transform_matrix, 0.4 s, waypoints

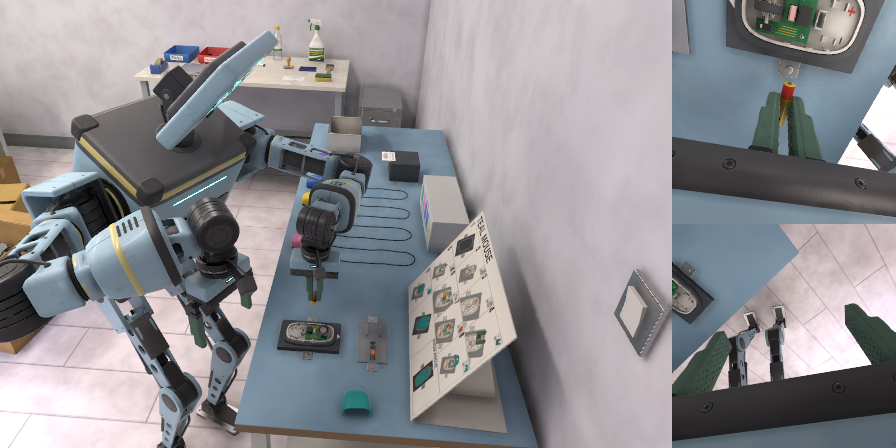R 464 -249 1052, 0 0 -100, 0 -100 0, 110. L 462 51 895, -1 0 -100, -89 -46 0, 10. Base. Camera 970 -716 1699, -43 72 -54, 85 53 3
right matrix: 1.000 0.000 0.001 0.464 0.000 -1.000 -0.001 -0.249 0.001 0.001 -1.000 1.052; gripper: 0.110
left matrix: 0.460 -0.888 -0.007 0.462 -0.888 -0.460 0.003 0.051 -0.006 0.005 -1.000 0.895; gripper: 0.010
base: 0.000 0.000 0.000

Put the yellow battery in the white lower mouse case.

right matrix: 1.000 0.000 0.001 0.464 0.000 -1.000 0.000 -0.249 0.001 0.000 -1.000 1.052
left matrix: 0.445 -0.896 -0.004 0.466 -0.896 -0.445 0.005 -0.022 -0.006 0.002 -1.000 0.882; gripper: 0.008
